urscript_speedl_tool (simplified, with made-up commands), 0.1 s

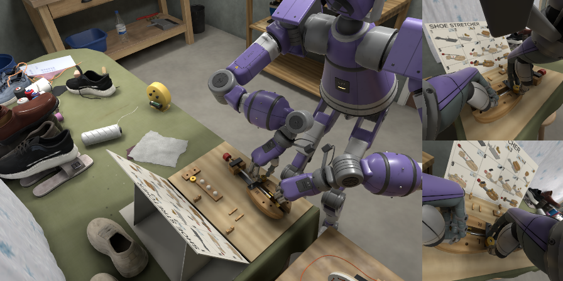R 112 793 667, -3 100 -1, -97 -3 -23, 18, tips 10 30 124, 23 62 125, 5 63 125, -10 43 56. L 157 793 602, -28 87 40, 93 14 34, 0, tips 14 -42 124, 22 -51 126, 4 -49 125, -11 -46 119. Base. Camera 1595, -5 68 73, 100 8 0

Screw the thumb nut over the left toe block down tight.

right: speedl(in_tool([-0.002, 0.006, -0.062, 0.00, 0.00, 0.00]), a=5)
right: rq_move(186)
right: set_thumb([0.018, -0.001, 0.002])
right: set_index([0.000, 0.000, 0.000])
right: set_middle([0.000, 0.000, 0.000])
right: set_ring([0.000, -0.005, 0.021])
left: speedl(in_tool([0.000, 0.000, 0.000, 0.00, 0.00, 0.00]), a=5)
left: rq_move(255)
left: set_thumb([0.000, 0.000, 0.000])
left: set_index([0.000, 0.000, 0.000])
left: set_middle([0.000, 0.000, 0.000])
left: set_ring([0.000, 0.000, 0.000])
set_base([0.000, 0.000, 0.00])
